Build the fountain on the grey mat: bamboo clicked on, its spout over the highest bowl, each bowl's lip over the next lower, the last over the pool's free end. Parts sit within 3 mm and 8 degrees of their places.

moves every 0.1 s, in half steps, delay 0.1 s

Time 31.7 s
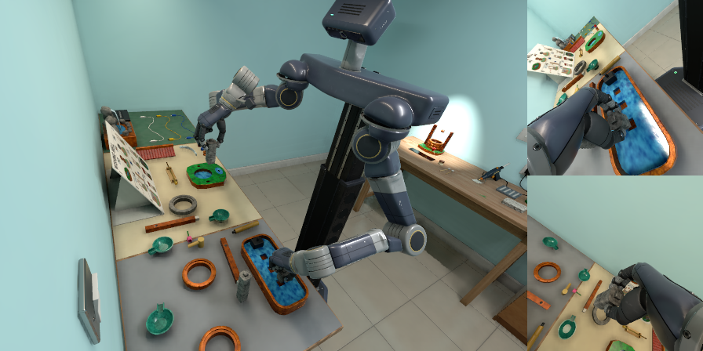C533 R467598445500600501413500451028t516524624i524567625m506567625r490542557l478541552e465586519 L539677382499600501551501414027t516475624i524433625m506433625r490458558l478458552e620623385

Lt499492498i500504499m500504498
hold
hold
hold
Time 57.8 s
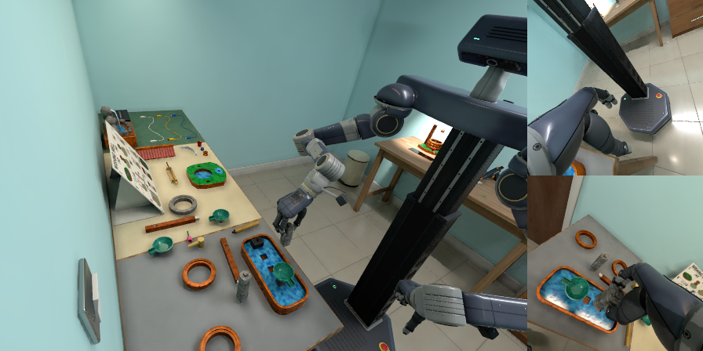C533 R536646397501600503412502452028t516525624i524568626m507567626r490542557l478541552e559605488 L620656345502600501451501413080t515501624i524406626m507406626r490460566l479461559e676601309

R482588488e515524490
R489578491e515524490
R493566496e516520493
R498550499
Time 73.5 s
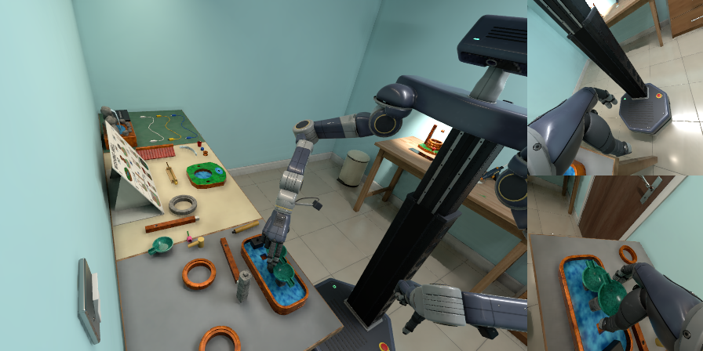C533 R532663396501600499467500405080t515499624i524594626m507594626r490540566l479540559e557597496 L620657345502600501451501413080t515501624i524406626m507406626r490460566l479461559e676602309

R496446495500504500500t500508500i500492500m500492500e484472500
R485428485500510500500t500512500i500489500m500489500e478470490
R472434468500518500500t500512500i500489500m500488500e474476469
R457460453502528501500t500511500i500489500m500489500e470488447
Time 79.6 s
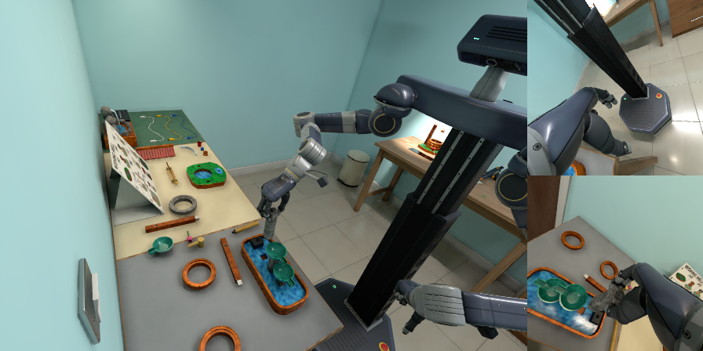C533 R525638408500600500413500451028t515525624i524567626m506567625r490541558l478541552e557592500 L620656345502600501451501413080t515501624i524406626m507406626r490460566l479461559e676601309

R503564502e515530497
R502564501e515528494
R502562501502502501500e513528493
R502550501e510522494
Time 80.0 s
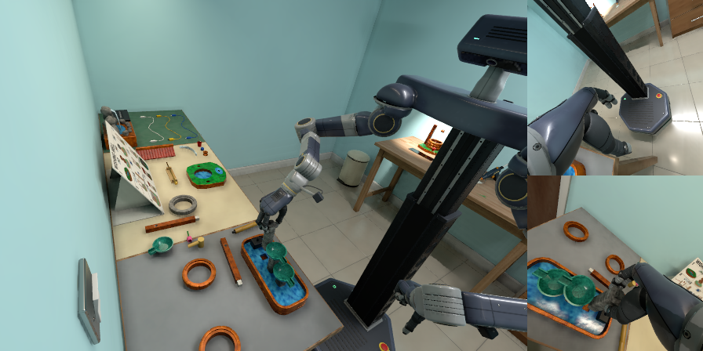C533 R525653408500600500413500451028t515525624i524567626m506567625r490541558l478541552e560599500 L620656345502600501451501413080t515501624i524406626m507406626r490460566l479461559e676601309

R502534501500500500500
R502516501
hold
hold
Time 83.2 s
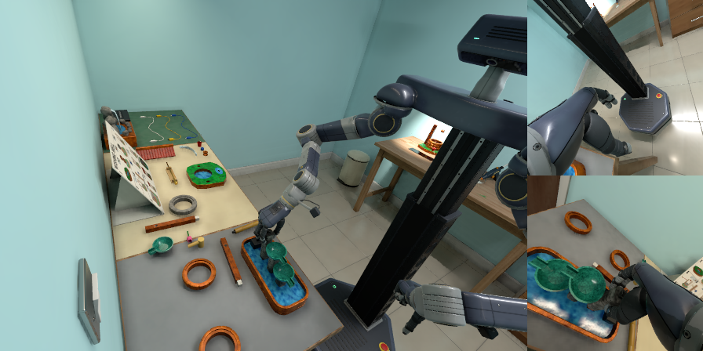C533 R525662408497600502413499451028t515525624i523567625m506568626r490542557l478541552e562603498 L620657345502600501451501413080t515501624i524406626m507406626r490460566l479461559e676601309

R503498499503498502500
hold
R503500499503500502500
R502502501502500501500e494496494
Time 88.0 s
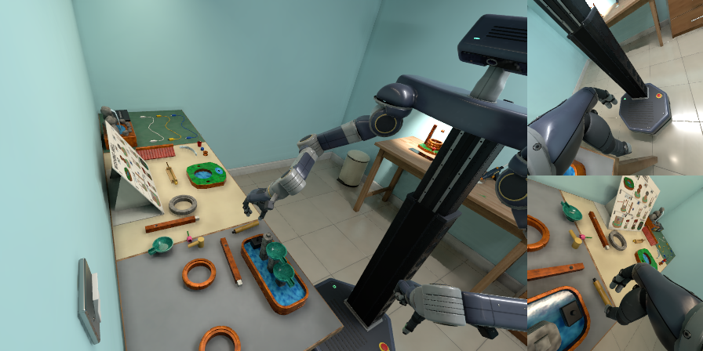C533 R512662436505600508415501553032t515524624i523570625m506570625r490540567l478539560e564610490 L620657345502600501451501413080t515501624i524406626m507406626r490460566l479461559e676601309

R485510535500536500500
R486512533500536500500
R486518533502536501500
R489534528503530499500
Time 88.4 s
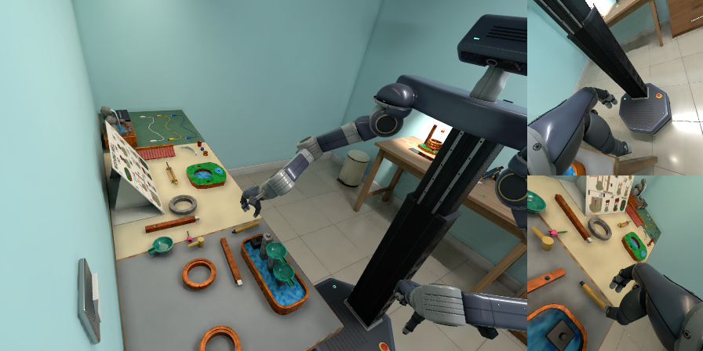C533 R508665443507600506433500574032t515524624i523570625m506570625r490540567l478539560e564611486 L620657345502600501451501413080t515501624i524406626m507406626r490460566l479461559e676601309

R492554518500520500500
R496558511500512500500e503510483
R499544506e500504488
R502526501
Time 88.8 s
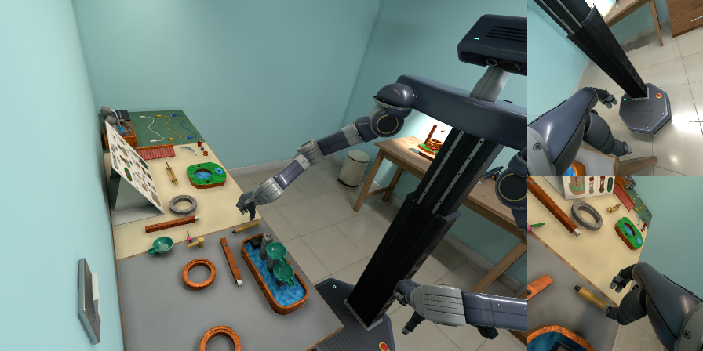C533 R506676447509599506444500583032t515524624i523570625m506570625r490540567l478539560e564614483 L620657345502600501451501413080t515501624i524406626m507406626r490460566l479461559e676601309

hold
R502500501
hold
hold
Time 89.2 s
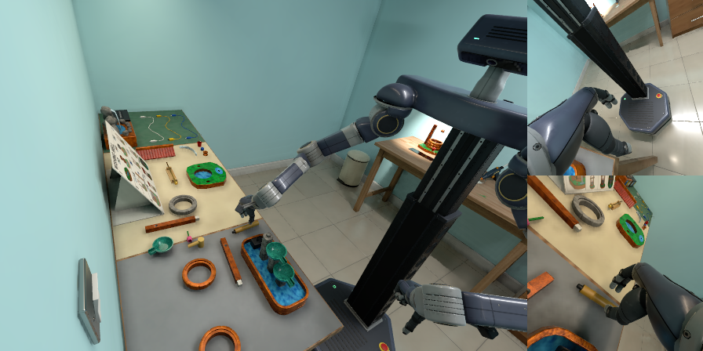C533 R506678447509599506444500583032t515523624i523570625m506570625r490540567l478539560e564614483 L620657345502600501451501413080t515501624i524406626m507406626r490460566l479461559e676601309

R502516501
R503534502
R503540502499500502500
R503540502
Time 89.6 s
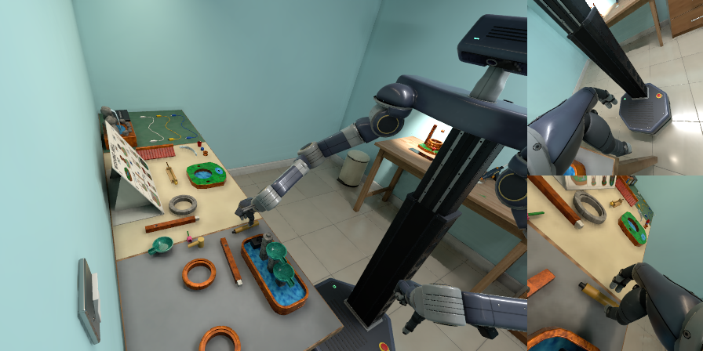C533 R506684447508599506444500583032t515523624i523570625m506570625r490540567l478539560e566616481 L620657345502600501451501413080t515501624i524406626m507406626r490460566l479461559e676601309

R503536502
R502526501
R502514501
R502504501
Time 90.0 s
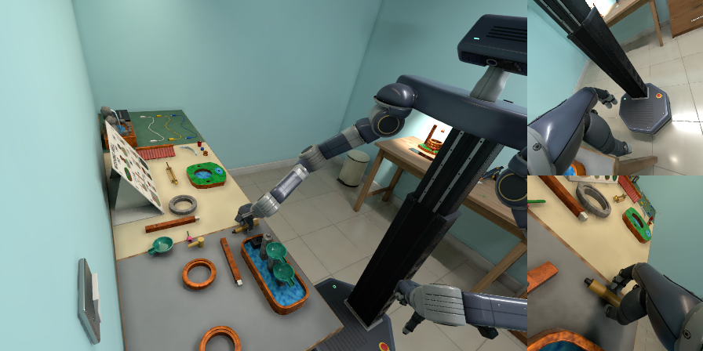C533 R507690447508600506444500583032t515523624i523570625m506570625r490540567l478539560e567617480 L620657345502600501451501413080t515501624i524406626m507406626r490460566l479461559e676601309

hold
Rt500503500i500496500m500496500
Rt500504500i500495500m500495500
Rt500504500i500495500m500495500
Rt500504500i500495500m500495500
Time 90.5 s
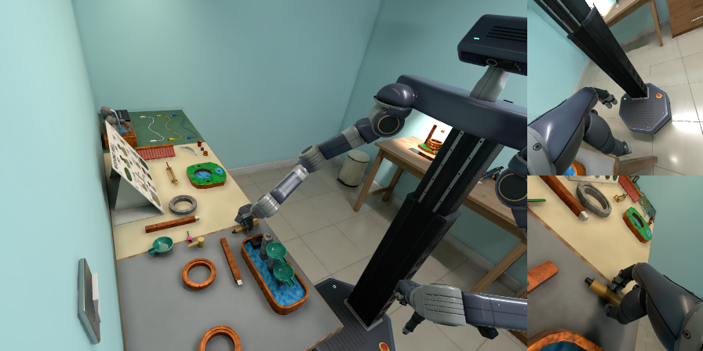C533 R507690447508600506444500583025t515526624i523566625m506566625r490540567l478539560e567617480 L620657345502600501451501413080t515501624i524406626m507406626r490460566l479461559e676601309

Rt500504500i500495500m500495500
Rt500504500i500495500m500495500
Rt500499500i500494500m500495500
Rt500505499i500497499m500498499r500500499l500500499
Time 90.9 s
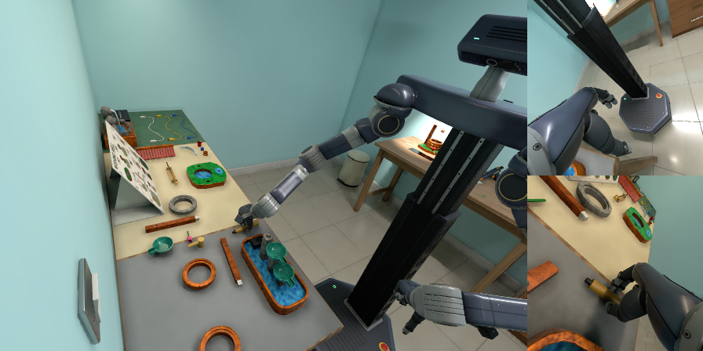C533 R507690447508600506444500583018t515529625i524561626m506561626r490540567l478539560e567617480 L620657345502600501451501413080t515501624i524406626m507406626r490460566l479461559e676601309

Rt501513496i499495497m499496497r500500497l501500497
Rt502520494i499494497m499494496
Rt502518495r500500497l501501497
Ri499492498m500492497r500500497l501500497
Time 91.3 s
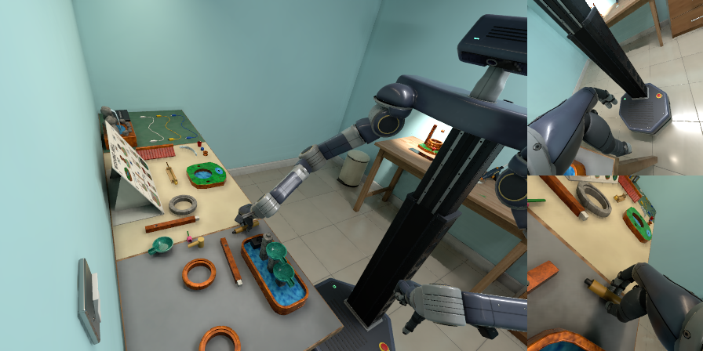C533 R507690447508600506444500583015t515531624i524561625m506561625r490540564l479539557e567617480 L620657345502600501451501413080t515501624i524406626m507406626r490460566l479461559e676601309

Rr500500497l501500498
Ri498491497r500500497l500500498
hold
R502494501r500501497l500500498
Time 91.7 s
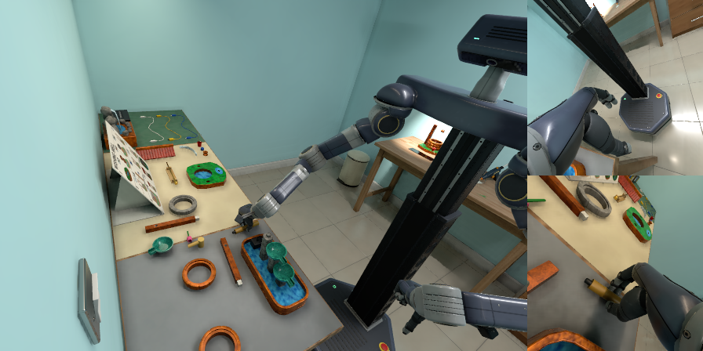C533 R507690447508600506444500583015t515531624i524561625m506561625r490540560l479540554e567617480 L620657345502600501451501413080t515501624i524406626m507406626r490460566l479461559e676601309

R502476501
R500452500r500501498l500501498e490486515
R498424499e486480522
R497404498497498501500e485478524
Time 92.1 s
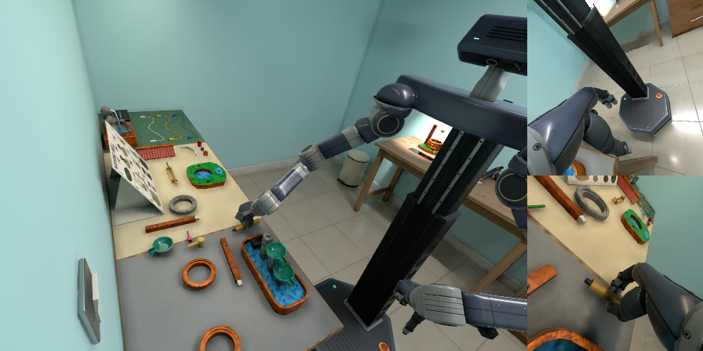C533 R506683447508600506444500583015t515531624i524560625m506561625r490541558l479540552e565615483 L620657345502600501451501413080t515501624i524406626m507406626r490460566l479461559e676601309

R493398492491496504500r500501499l500501499e486476524
R486398483486494508500
R478414474478488511500
R471434466472486514500r499501499
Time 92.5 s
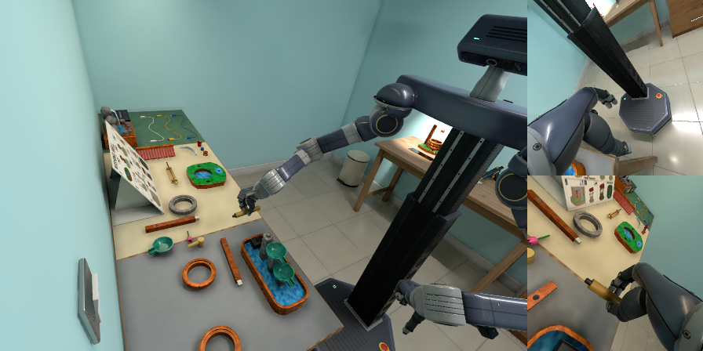C533 R504661443503600498440504580015t515531624i524560625m506561625r490541557l478541551e563611488 L620656345502600501451501413080t515501624i524406626m507406626r490460566l479461559e676601309

R467458461471484516500
R467478461471484516500e507500513
R468488464468484517500
R469490465468484517500
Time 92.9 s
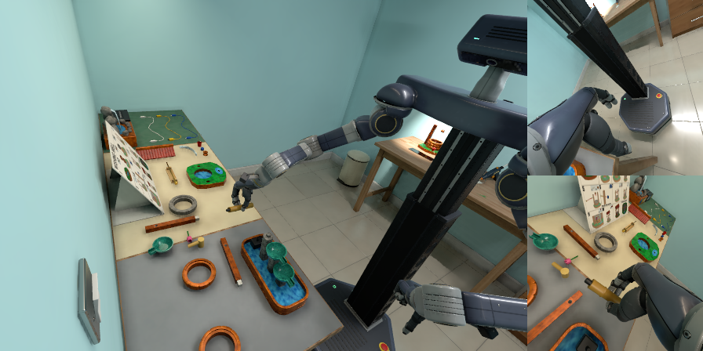C533 R496653434494597476430513570015t515531624i524560625m506561625r490542556l478541551e565611491 L620657345502600501451501413080t515501624i524406626m507406626r490460566l479461559e676601309

R476492466468484517500
R481492469470486517500
R487492474470486517500
R492494477468484517500e537520516
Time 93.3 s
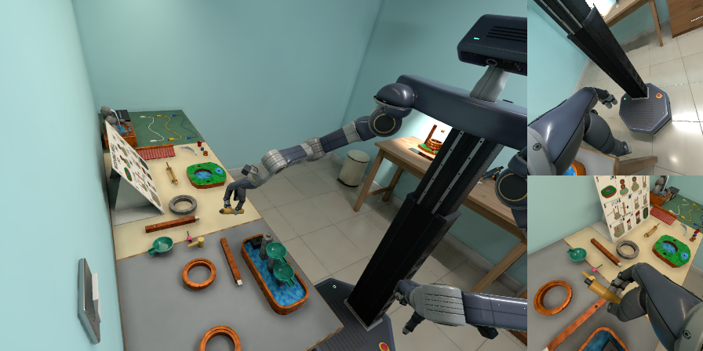C533 R490651426487587453421519558015t515531624i524560625m506561625r490542556l478541551e571615493 L620657345502600501451501413080t515501624i524406626m507406626r490460566l479461559e676601309

R501494482468484517500e543522517
R509494484470484517500e551526515
R517494489470484517500e557528513
R523494492468484517500e558524514
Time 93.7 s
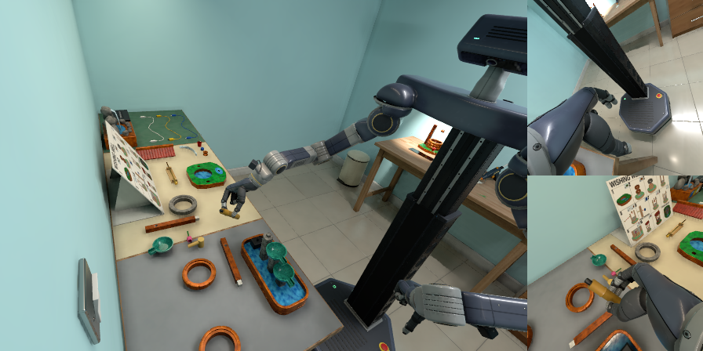C533 R490650421484572433412520543015t515531624i524560625m506561625r490542556l478541551e582620497 L620656345502600501451501413080t515501624i524406626m507406626r490460566l479461559e676601309

R530494496468484517500e559520517
R537494500469484515500e558512523
R542494503471484516500e551498535
R545492505470484517500e533474555
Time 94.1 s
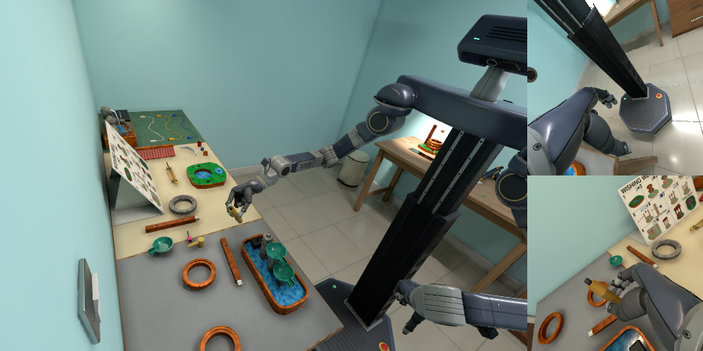C533 R497648419486552416405518527015t515531624i524560625m506561625r490542556l478541551e595623502 L620657345502600501451501413080t515501624i524406626m507406626r490460566l479461559e676601309

R543492505472486514500e498442577
R540496506478490511500e449398591
R536500509481490510500e401356583
R540498511475488511500e397362550
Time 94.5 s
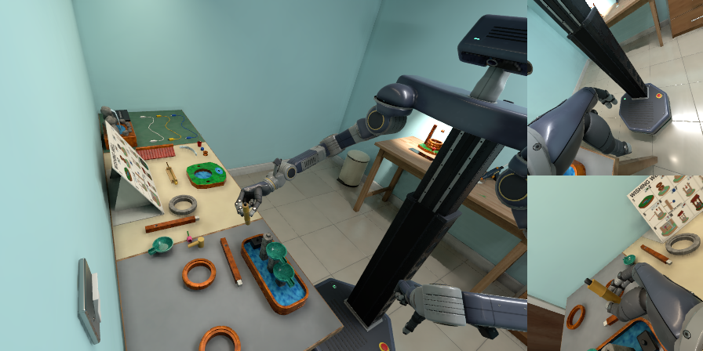C533 R506646419490534407402512515015t515531624i524560625m506561625r490542556l478541551e587603519 L620656345502600501451501413080t515501624i524406626m507406626r490460566l479461559e676601309

R540500515472488514500
R547512506472484514500
R543530501477486512500
R530548500484492507500e500542475
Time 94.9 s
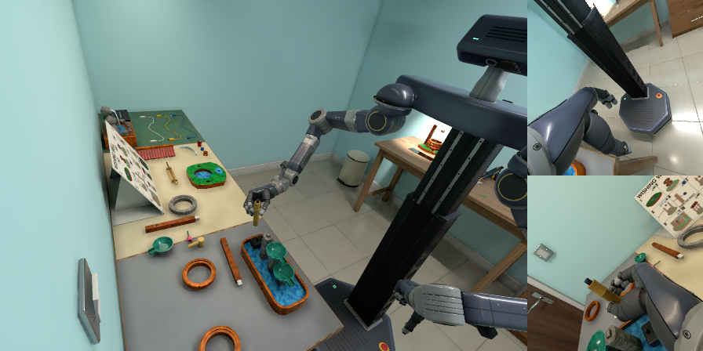C533 R515648422496516401400504504015t515531624i524560625m506561625r490542556l478541551e576594520 L620657345502600501451501413080t515501624i524406626m507406626r490460566l479461559e676601309

R518558501491496504500e516558472
R509552500e518552476
R503538499e509534480
R500520500e502516488
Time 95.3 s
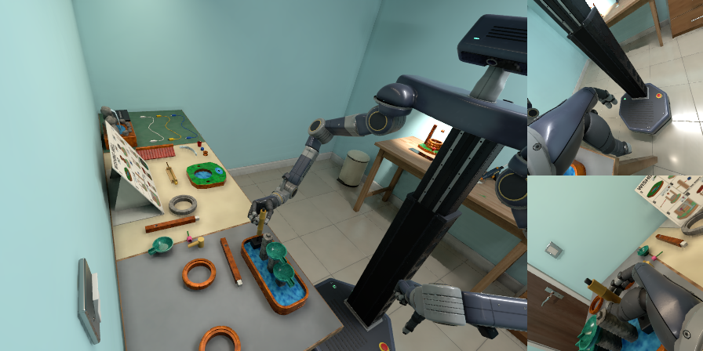C533 R518659422499510400400501501015t515531624i524560625m506561625r490542556l478541551e579604515 L620657345502600501451501413080t515501624i524406626m507406626r490460566l479461559e676601309

hold
R502500501
hold
hold
R501502503
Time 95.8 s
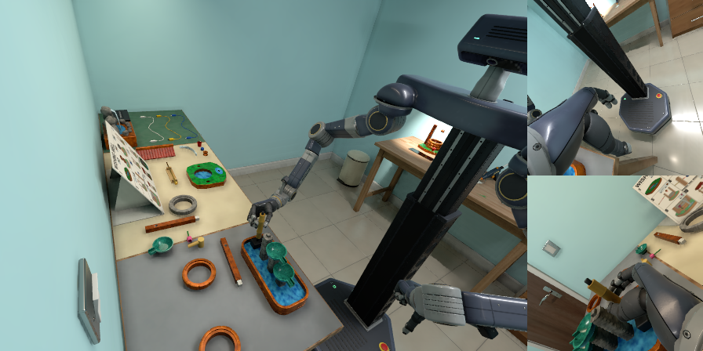C533 R518661422499510400400501501015t515531624i524560625m506561625r490542556l478541551e579604514 L620657345502600501451501413080t515501624i524406626m507406626r490460566l479461559e676601309

R503506504
R503508504
R502508501
R502508501
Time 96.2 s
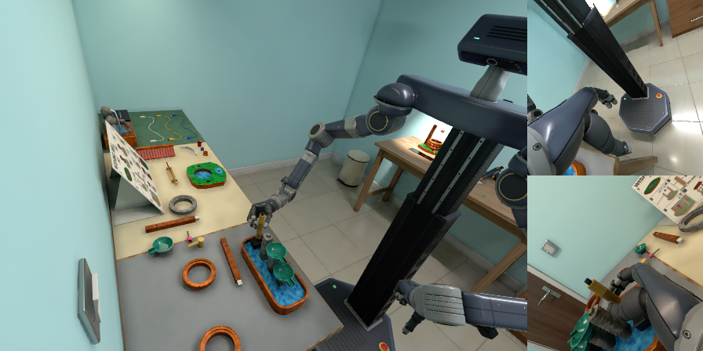C533 R518663422499510400400501501015t515531624i524560625m506561625r490542556l478541551e579605513 L620657345502600501451501413080t515501624i524406626m507406626r490460566l479461559e676601309

R502508501e505512496
R502510501e510514494
R502510501e508514493
R502510501e502510492
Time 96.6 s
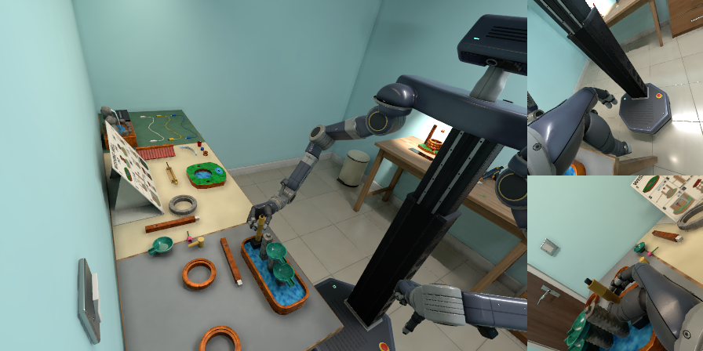C533 R518665422499510400400501501015t515531624i524560625m506561625r490542556l478541551e581608512 L620656345502600501451501413080t515501624i524406626m507406626r490460566l479461559e676601309

R502510501e499508493
R503506499e498506495
Re499504497
R502502501
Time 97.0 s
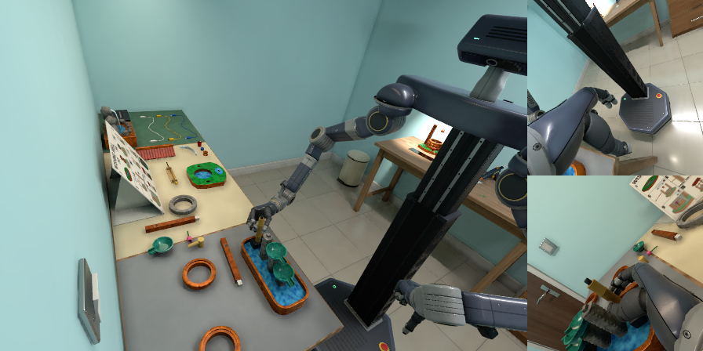C533 R518666422499510400400501502015t515531624i524560625m506561625r490542556l478541551e581609511 L620657345502600501451501413080t515501624i524406626m507406626r490460566l479461559e676601309

hold
Rt502520493i498490497m499491497r500501500
Rt504533485i497484493m499485493r500501501l500500501
Rt505542477i496478490m499480489
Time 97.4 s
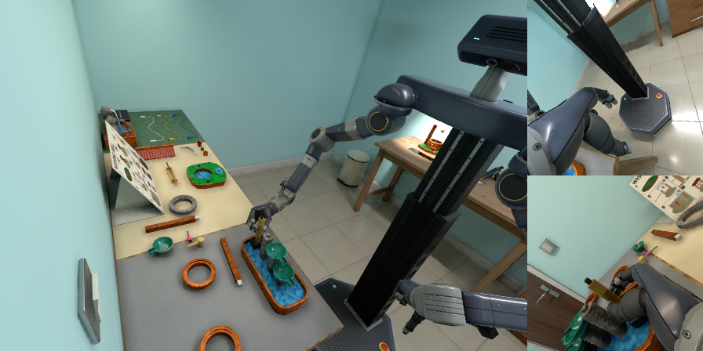C533 R518666422499509400400501502014t516532624i523561625m506561625r490543556l478541551e581609511 L620657345502600501451501413080t515501624i524406626m507406626r490460566l479461559e676601309

hold
Rt506541478i499476490m501478489r500500499l501500499
R504510500i504475490m505479489
R504508500t504540478
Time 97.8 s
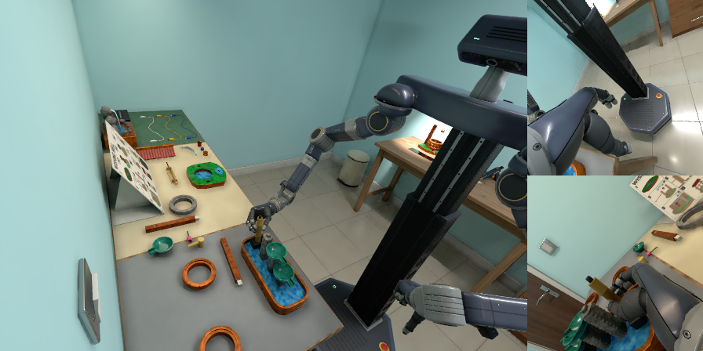C533 R518667422499510400400501502013t518532624i528560625m505560625r490543556l478541551e581609511 L620657345502600501451501413080t515501624i524406626m507406626r490460566l479461559e676601309

R503506499t502542477i492478490
R503510499
R503514499
R502516501
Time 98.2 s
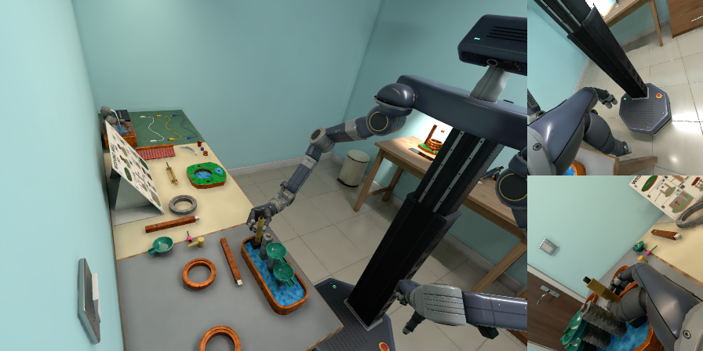C533 R518667422498509400400501502013t518532624i524560626m507560625r490543556l478541551e581610510 L620656345501600501451501413080t515501624i524406626m507406626r490460566l479461559e676601309

R503518499
R503518499
R504518500
Rt502541477
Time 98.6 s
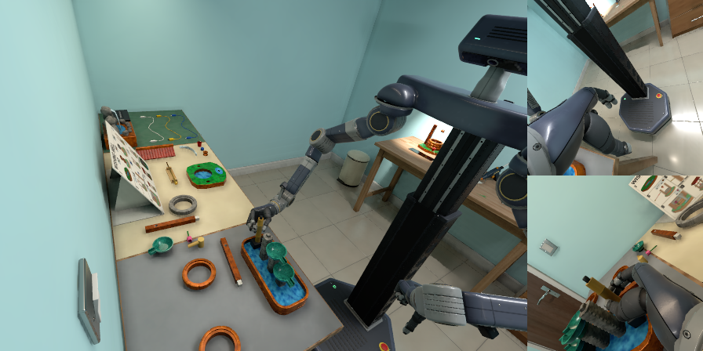C533 R518668422498508400400500502013t520532624i524560626m508560625r490543556l478541551e580610510 L620657345501600501451501413080t515501624i524406626m507406626r490460566l479461559e676601309

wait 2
R503512499t501539480i496478490m497480489
R503506499t499532486i496482493m497484492r500501499l500501500
R503500499t497525490i495487495m497488494
R503496499t496518494i494491497m497491496
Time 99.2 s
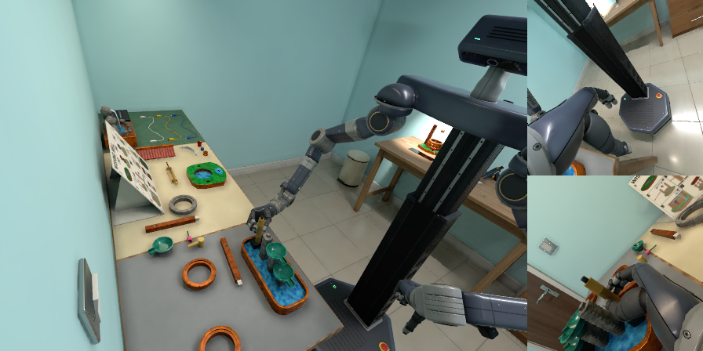C533 R518668423498509400400501502014t520531624i526560626m507560625r490543556l478542551e581610510 L620657345502600501451501413080t515501624i524406626m507406626r490460566l479461559e676602309

Rt498515495i498492497m500493497
Rt499512497i498493498m499494498
R502498501t499511497i499494498
R503494499t499510497i499495498m500495498
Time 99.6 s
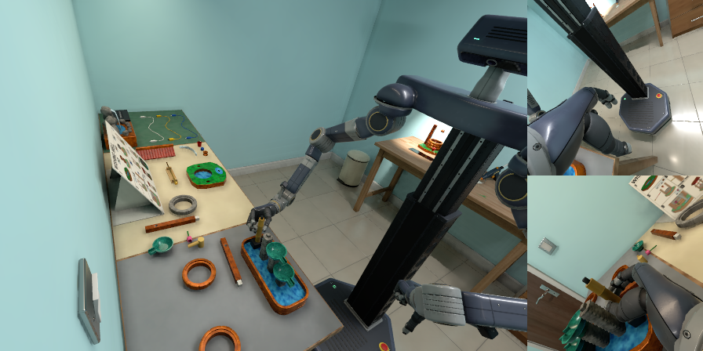C533 R518667423499510400400501502015t518530624i524560626m506561626r490544555l478542551e581609511 L620656345502600501451501413080t515501624i524406626m507406626r490460566l479461559e676601309

R503492499t499509498i499496499m500496498
R503490499t499508498r500499501
R503490499t500508498l501499501
hold
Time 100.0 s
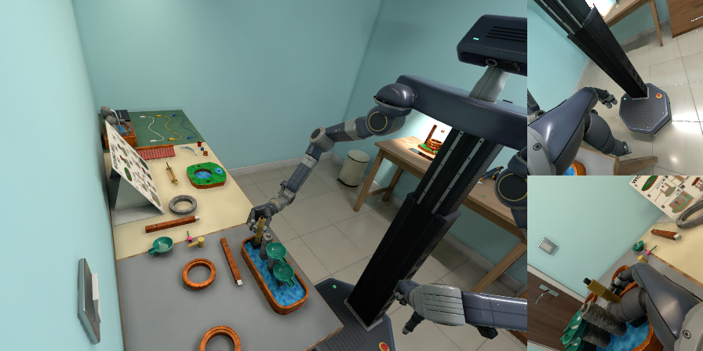C533 R518666422499510401400501502016t515530624i524561626m506561625r490543556l478542551e581609512 L620656345502600501451501413080t515501624i524406626m507406626r490460566l479461559e676601309

Rt503507499r500500501
Rl500500501
Rt503505499i500497499m500497499
Rt501502500i500499500m500499500
Rt500499500i500501500m500501500r500500499l500500499
Rt500498500i500502500m500502500
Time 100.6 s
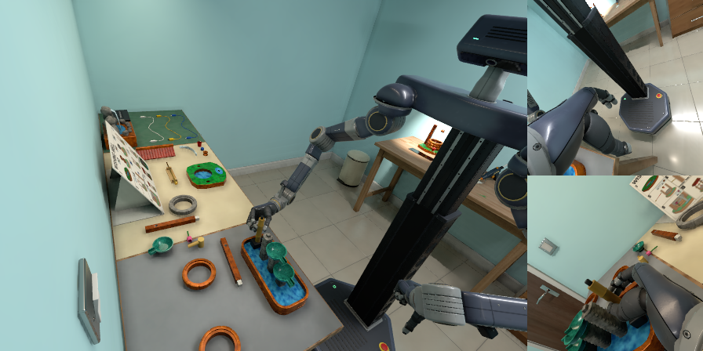C533 R518666422499510400400501502018t515529625i524561626m506562626r490543557l478541552e581608512 L620656345502600501451501413080t515501624i524406626m507406626r490460566l479461559e676601309

Rt500497500i500503500m500503500
Rt500496500i500504500m500504500
Ri500507500m500506500r500499502l501499504
Rr500498507l501499503
